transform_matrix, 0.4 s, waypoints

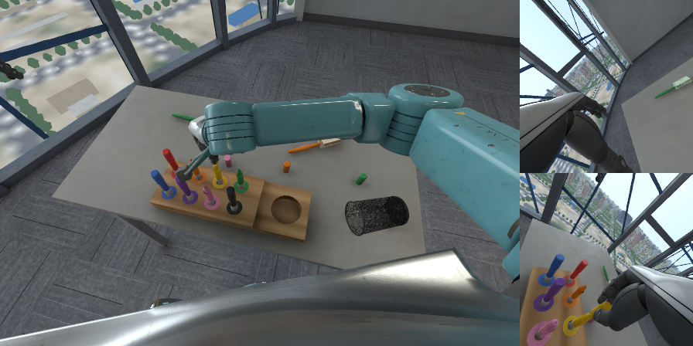R 451 45 177, 5 2 -100, 93 37 5, 12, tips 15 32 124, 21 57 125, 4 61 125. L 560 410 308, 14 -3 -99, -98 17 -14, 96, tips 15 12 123, 21 -106 124, 4 -106 125. Base. Head -10 60. Camera 127 -12 616, 50 -9 -86, -18 -98 0
right matrix: -0.369 0.928 0.048 0.451 0.929 0.369 0.019 0.045 0.000 0.051 -0.999 0.177; gripper: 0.012; thumb: 0.015 0.032 0.124; index: 0.021 0.057 0.125; middle: 0.004 0.061 0.125
left matrix: -0.173 -0.975 0.138 0.560 -0.985 0.171 -0.027 0.410 0.003 -0.140 -0.990 0.308; gripper: 0.096; thumb: 0.015 0.012 0.123; index: 0.021 -0.106 0.124; middle: 0.004 -0.106 0.125
base: 0.000 0.000 0.000
head: -0.181 1.040

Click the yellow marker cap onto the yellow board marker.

right matrix: -0.369 0.928 0.054 0.450 0.929 0.368 0.032 0.045 0.010 0.062 -0.998 0.173; gripper: 0.000; thumb: 0.015 0.035 0.123; index: 0.021 0.056 0.125; middle: 0.004 0.059 0.124
left matrix: -0.173 -0.975 0.138 0.559 -0.985 0.171 -0.027 0.410 0.003 -0.140 -0.990 0.308
